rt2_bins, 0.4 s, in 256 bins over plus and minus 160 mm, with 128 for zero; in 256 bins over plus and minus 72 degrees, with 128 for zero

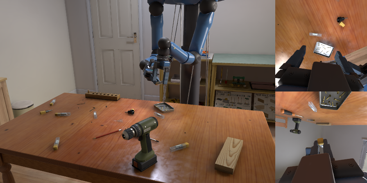R 470 63 926, 46 82 -33, -88 38 -29, 17. L 549 140 968, 16 -4 -99, -29 -96 0, 94. Base. Camera 1666 924 1367, -72 -62 -32, -64 76 -3

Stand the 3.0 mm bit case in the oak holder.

0 128 128 128 128 128 128 221 128 128 128 128 128 128 0 135 128 128
